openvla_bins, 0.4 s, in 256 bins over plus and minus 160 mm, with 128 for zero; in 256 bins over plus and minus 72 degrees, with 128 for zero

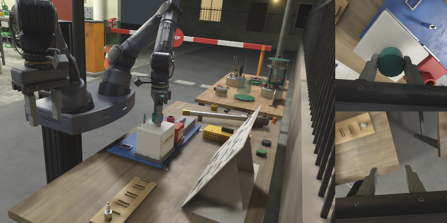R -287 13 642, -7 94 35, -57 25 -78, 48. L -40 22 1098, -7 93 35, -20 -36 91, 44. Base. Camera 592, 7 -94 -35

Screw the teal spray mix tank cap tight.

128 128 128 128 128 128 111 128 128 128 122 208 158 83 128 128 128
